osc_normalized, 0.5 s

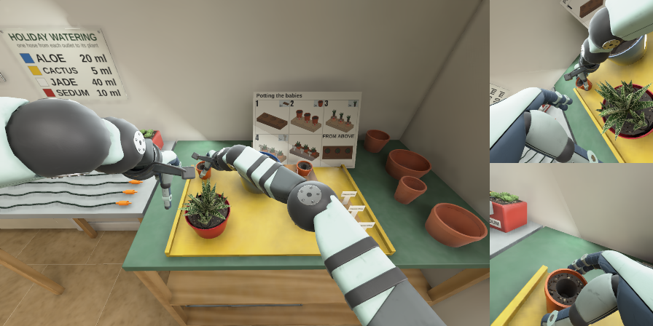R 706 118 54, 10 58 -81, 99 -11 5, 65, tips 12 1 105, 19 78 105, 5 78 105, -8 33 55. L 449 136 231, 0 0 -100, -100 0 0, 81, tips 13 11 103, 20 -89 104, 5 -89 105, -8 -34 55. Base. Camera 140 -3 550, 76 -4 -64, -6 -100 0

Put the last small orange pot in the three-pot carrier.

[0.000, 0.000, 0.000, 0.000, 0.000, 0.000, -0.27, -0.001, 0.053, 0.000, 0.000, -0.053, 0.000, 0.000, -0.055, 0.000, 0.000, 0.000, 0.000, 0.000, 0.000, 0.000, 0.000, 0.000, 0.000, -1.00, 0.000, 0.000, 0.000, 0.000, 0.000, 0.000, 0.000, 0.000, 0.000, 0.000, 0.000, 0.000, 0.000, 0.000, 0.000]
